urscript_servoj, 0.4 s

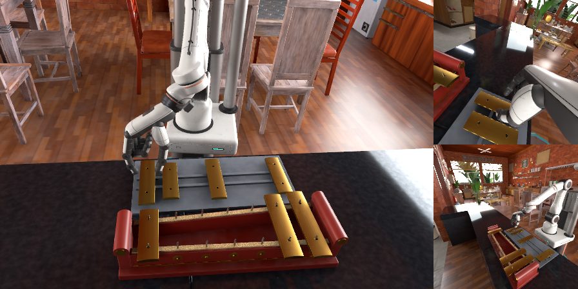R joints 1 -18 137 -63 55 102, 483 -124 75, 31 5 -95, 13 -99 -1, 26, tips 21 34 177, 21 100 178, 9 61 105, -14 57 94, -30 55 84. Torso joints 346. Base. Camera 1158 18 711, -78 7 -62, 2 100 8
servoj([0.0248, -0.3121, 2.3996, -1.0952, 0.9675, 1.7832])
rq_move(207)
set_thumb([0.021, 0.034, 0.177])
set_index([0.021, 0.100, 0.178])
set_middle([0.009, 0.061, 0.105])
set_ring([-0.014, 0.057, 0.094])
set_little([-0.030, 0.055, 0.084])
set_torso([0.346])
set_base([0.000, 0.000, 0.0000])

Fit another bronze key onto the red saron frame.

servoj([0.0182, -0.2881, 2.4190, -1.1321, 0.9485, 1.8478])
set_index([0.021, 0.099, 0.178])
set_middle([0.009, 0.062, 0.105])
set_base([0.000, 0.000, -0.0001])
